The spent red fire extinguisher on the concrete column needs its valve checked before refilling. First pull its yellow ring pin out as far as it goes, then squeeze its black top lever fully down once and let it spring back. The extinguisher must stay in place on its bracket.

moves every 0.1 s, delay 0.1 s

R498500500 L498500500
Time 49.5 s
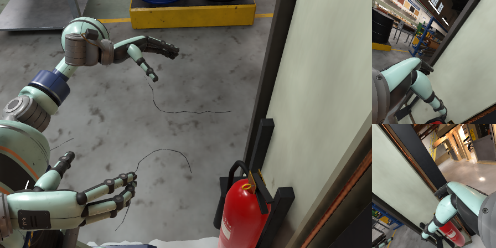C549 R462606319537537585592500460096t515488623i521606624m504606625r487607622e433638226 L483628413584539463458503409096t515512623i521394624m504394625r487393622e413647478

Lm500502500
Li498500500m500519499r500511501
Li496500500m500544485r500542494
Li495500500m502556462r502564467
Li496500500m502543456r503553447
Lm502519467
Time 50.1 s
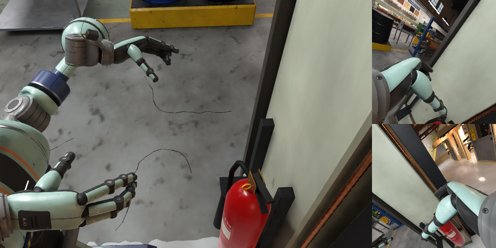C549 R462606319537537585592500461096t515488623i521606624m504606625r487607622e433638226 L483628413584539462458503409077t515512623i517394624m505446601r488448605e413647479

Lm501505486r501503475
Lm500502493r500500492
Li500503501m500500495r500499496
R502506502502501502500t500503501i500497501m500496500r500496500 L500502495t500497501i500508502r500500498
R509517505506504505500t500505501i500495501m500495500r500495500 L504507488500499501500t500493501i500512501
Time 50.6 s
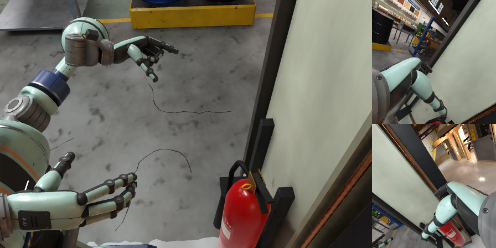C549 R462606319537537585592501460096t515488623i521606624m504606625r487607622e434639226 L483628413584539463458503409071t515512623i515396624m506457575r490460567e413647478

R519532508511507508500m500495500r500495500 L509513480500498501500t500490501i500512500
R527545511515509512500t500504501i500495500m500495500r500496500 L514519471500498502500t500489501i500511500
R531552513517510514500t500506501i500497501m500498500r500497500 L517523467501498502500t500489500i500510500
R530554515517510514500t500518503i500491502m500495501 L517524467501498502500t500489500i500511500
R528554516517510514500t500502500i500498500m500499500 L516524468500497503500t500489500i500511500e536504468
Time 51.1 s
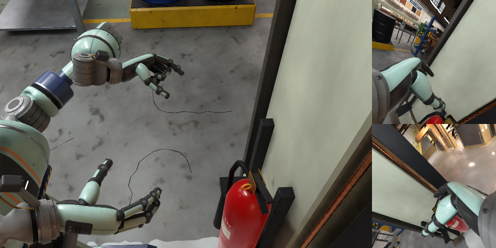C549 R476628325544524587582530450088t515496625i521598626m504599625r488599622e441652228 L490638400584542466461503408047t515498625i516415625m506456574r490460566e431647466

R527553515517510514500t500509501i500494500m500496500 L515523468500497503500t500489500i500511500e533504468
R526554515517511514500t500514500i500491500m500495499 L515523468501497502500t500489500i500511500e530505468
R526554515516511513500t500494499i500504499m500501500 L517524469501497502500t500490500i500511500e526505469
R526555516516511514500t500489498 L518525469500497503500t500491500i500505500e523503470
R526554517517511514500 L518525471500497504500t500491500i500505500e521504469
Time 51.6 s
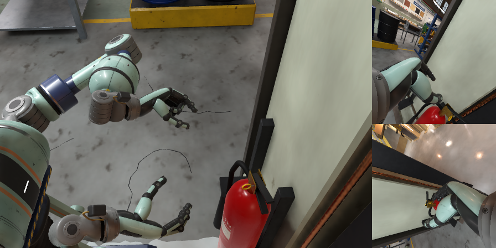C549 R493658333556511582559564451073t515506626i521592626m504596625r488599622e448673236 L500652382584546470466502406023t515482625i516431625m506456574r490460566e446647449

R526554517517511513500 L519524473501496503500t500500499i500502500e521509468
R524555518516510513500 L519525473501496503500t500490497i501514496m500500499r500500498e519511469
R524554518516510514500 L519525475501496504500t499499500i499501500m500500501r500500499
R524555518517510514500 L520526476501496504500t500497501m500500501r500500501
R523554519517511514500 L523526477500495504500t500500502i499494502r500500501
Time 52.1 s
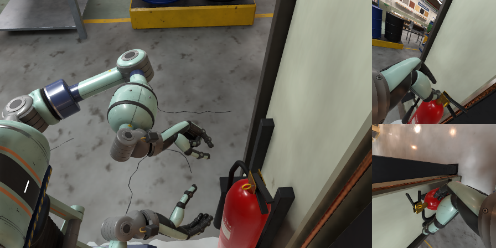C549 R509689343570503571529590467087t515496624i521598625m504598626r488599622e449697247 L512667368582552477472501404011t515473623i516439624m506456574r490460565e456651432

R523554519516511514500 L524527479500495504500t501491498i501508498m500500499
R521550519515510512500e497528526 L524526483500496504500t500498500i500499500m500501500e509513471
R518544517514508511500 L523523488501496505500
R514535514511507509500 L518517494501496504500
R511526511508505507500 L513513498500497503500
